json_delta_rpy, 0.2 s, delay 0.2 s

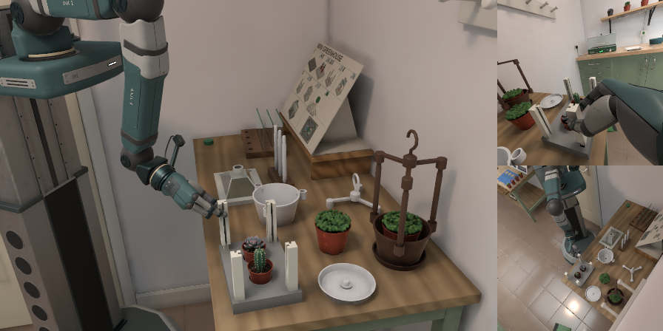R 524 -54 133, 68 41 -61, 56 -83 7, 8, tips 16 30 124, 16 61 125, 7 45 64. Base. Camera 940 -798 652, -37 82 -43, 92 39 -5

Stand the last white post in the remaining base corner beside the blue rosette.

{"arm": {"position": {"x": 0.2, "y": 0.0, "z": -0.4}, "grip": 0.00}}
